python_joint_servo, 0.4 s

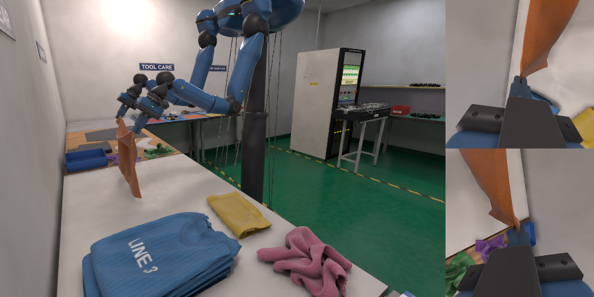R joints -3 14 104 -2 -82 -87, 634 -191 1094, 59 0 -81, 81 0 59, 3. L joints -4 14 104 -3 -82 -86, 633 186 1094, 59 1 -81, -81 0 -59, 3. Torso joints 837. Base. Camera 819 1080 1278, -52 -80 -29, -84 55 -1
right.servo_j([-0.058, 0.248, 1.809, -0.033, -1.428, -1.519])
right.gripper.move(0.003)
left.servo_j([-0.074, 0.245, 1.813, -0.050, -1.428, -1.506])
left.gripper.move(0.003)
torso.move(0.837)
base.move(0.000, 0.000, 0.000)

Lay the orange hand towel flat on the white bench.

right.servo_j([-0.057, 0.161, 1.742, -0.033, -1.275, -1.514])
right.gripper.move(0.000)
left.servo_j([-0.074, 0.158, 1.746, -0.052, -1.277, -1.498])
left.gripper.move(0.000)
